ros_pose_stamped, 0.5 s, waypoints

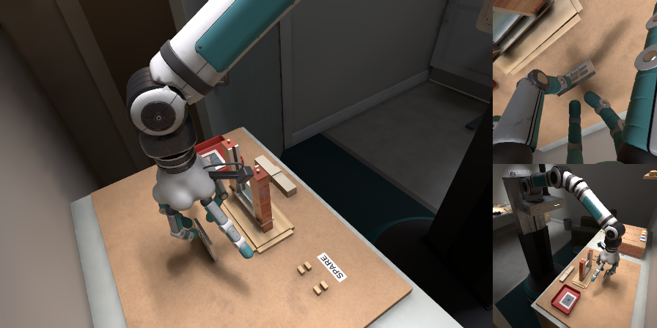R 769 -21 107, 0 0 -100, 98 22 0, 27, tips 0 -21 146, 113 -37 129, 13 17 147, -13 17 147, -112 -36 130. Camera 747 347 551, -16 -72 -67, -94 31 -11
pose: {position: {x: 0.7689, y: -0.0214, z: 0.1072}, orientation: {x: -0.626, y: -0.780, z: 0.000, w: 0.001}}
gripper: {position: 0.0269}
thumb: {thumb_x: 0.0000, thumb_y: -0.0211, thumb_z: 0.1461}
index: {index_x: 0.1132, index_y: -0.0368, index_z: 0.1288}
middle: {middle_x: 0.0129, middle_y: 0.0173, middle_z: 0.1465}
ring: {ring_x: -0.0128, ring_y: 0.0175, ring_z: 0.1467}
little: {little_x: -0.1121, little_y: -0.0364, little_z: 0.1295}

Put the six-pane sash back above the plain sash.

pose: {position: {x: 0.7681, y: -0.0208, z: 0.0859}, orientation: {x: -0.623, y: -0.782, z: 0.000, w: 0.001}}
gripper: {position: 0.0158}
thumb: {thumb_x: 0.0000, thumb_y: -0.0162, thumb_z: 0.1466}
index: {index_x: 0.1131, index_y: -0.0364, index_z: 0.1289}
middle: {middle_x: 0.0090, middle_y: 0.0121, middle_z: 0.1467}
ring: {ring_x: -0.0089, ring_y: 0.0118, ring_z: 0.1469}
little: {little_x: -0.1124, little_y: -0.0364, little_z: 0.1293}
